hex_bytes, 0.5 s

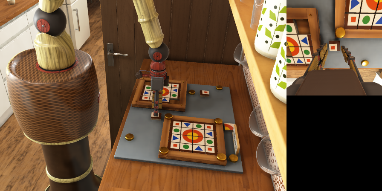R 63 781 1068, 0 100 0, -11 0 -99, 52. Base. Camera 843, 0 55 83, 100 0 0

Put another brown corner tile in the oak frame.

80380B90F8008008009B5800800800
